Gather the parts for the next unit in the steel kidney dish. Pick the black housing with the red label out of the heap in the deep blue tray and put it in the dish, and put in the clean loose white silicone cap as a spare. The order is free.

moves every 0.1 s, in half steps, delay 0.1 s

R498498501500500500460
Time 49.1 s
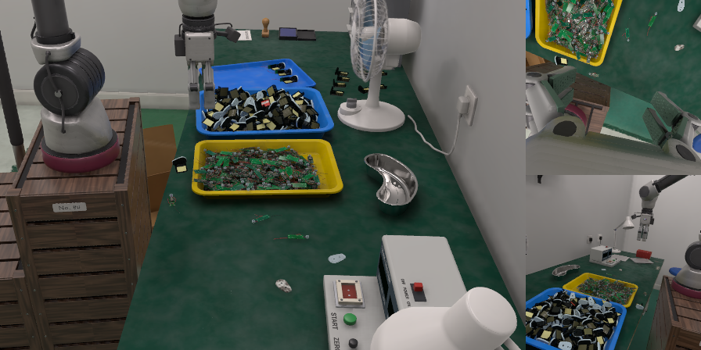C531 R469629543501600500512500401112

R510504496500500500460
R525516487500500500460
R546530476500496500500
R563544468500494500465
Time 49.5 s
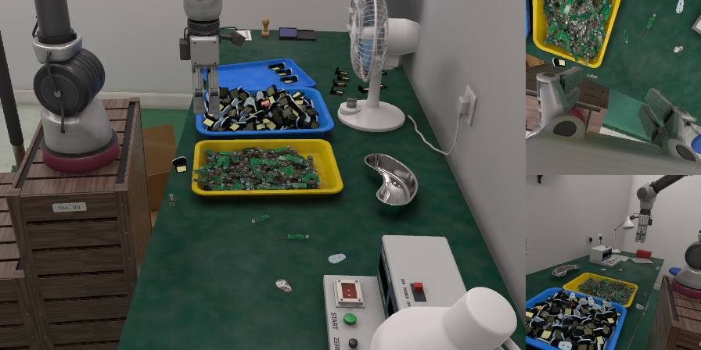C531 R474633541500600500513500401073

R576552463499492498500
R580556462499488498500
R581554460499486498500
R584556460499486498500
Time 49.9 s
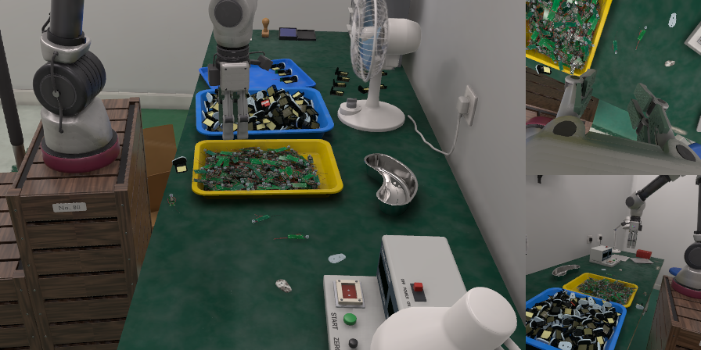C531 R490644533500600500520500402064

R584556460499488498500
R584558460499488498500
R583558459499488498500
R583558459499486498500
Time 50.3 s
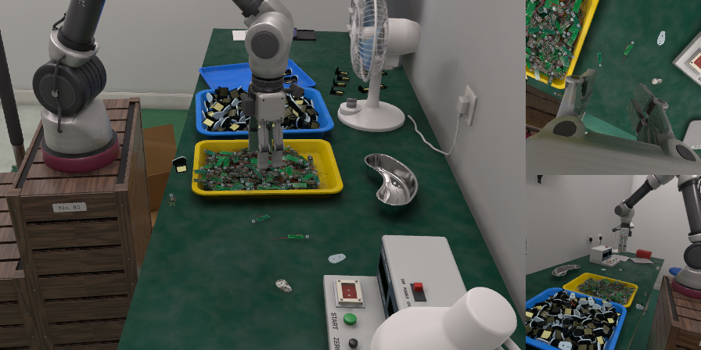C531 R508656525499600500528501404064

R582558461499486498500
R580560462499488498500
R578562463499488498500
R578564463499488498500
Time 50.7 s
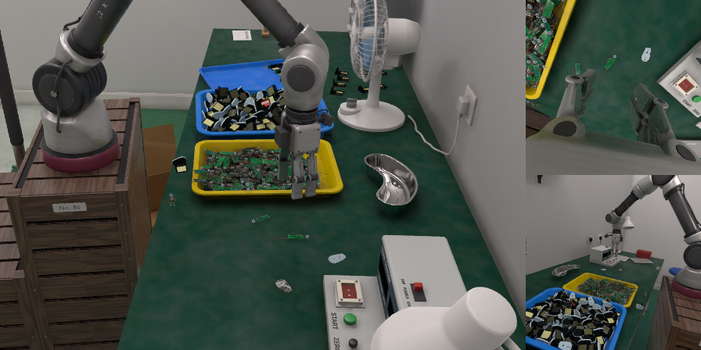C531 R524669517499600500537501407064

R577568464499486498500
R574570464499488498500
R566568469501490497500
R555564475
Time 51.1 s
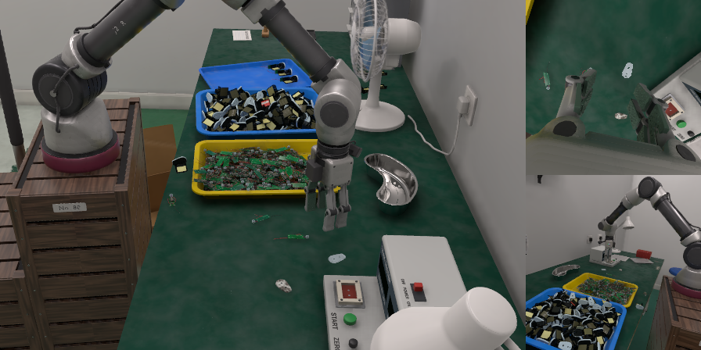C531 R539683510499600501544501410064

R541552482
R526538489
R515518493
R503506498
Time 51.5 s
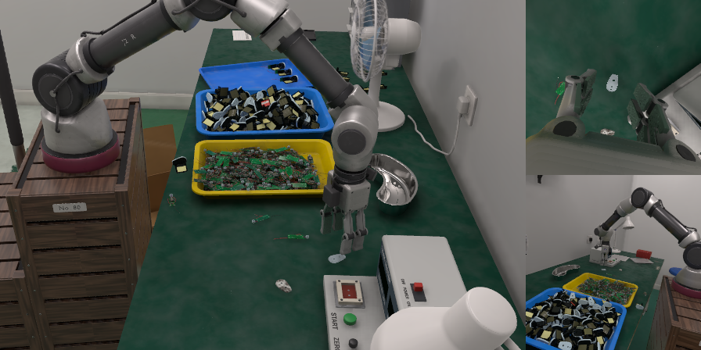C531 R546692507499600501545501411064

hold
R498496501
hold
hold
hold
